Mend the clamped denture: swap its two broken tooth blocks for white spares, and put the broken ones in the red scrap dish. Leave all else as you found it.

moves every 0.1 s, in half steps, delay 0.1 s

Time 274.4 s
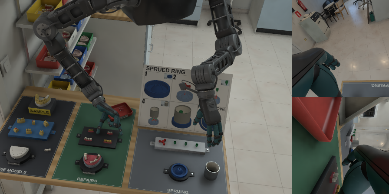C539 R474780522499560420600496495067t517490624i515602625m506544574r490540566e404673569 L566722470495600498460500592096t515512623i521394624m504394625r487393622e602689573

hold
hold
R500484500t500516502i500489502
R500470500501502498500t500512502e489478505
R500470500503506495500t500513500i500487500
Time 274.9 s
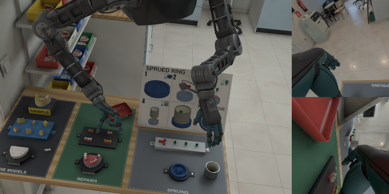C539 R474778522499560420600496495059t515496625i515598626m506544574r490540566e404673569 L566722470495600498460500592096t515512623i521394624m504394625r487393622e602689573

R502480501506510492500t500509500i500489500
R503488500511518488500t500510500i500489500
R501492498517524483500t500512500i500488500
R500496500520528480500i500489500
R500496500518528478500t500509500i500488500
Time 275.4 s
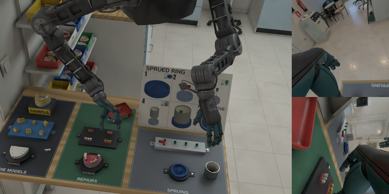C539 R474774522495568427597486480033t515513625i515579626m506544574r490540566e402669571 L566722470495600498460500592096t515512623i521394624m504394625r487393622e602688573

R500496500518528478500t500508500i500488500
R501496498520528480500t500509500i500494500
R500496497520528480500t500503500
R500496500520528480500t500502499i500495499m500500499r500500499
R500496500521530478500t500505500i500497500m499500500r500500501
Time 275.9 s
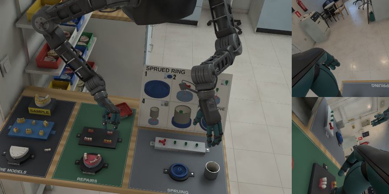C539 R474774522492580441585474454017t515523625i515568626m506544574r490540566e402669574 L566722470495600498460500592096t515512623i521394624m504394625r487393622e602688573

R500494497521530478500t500504499i500497499m500500499r500500499
R500496497520528480500t500503500i500501500m500500501r500500501
R498496499520528480500
R500496500520528480500
R498496499518528478500
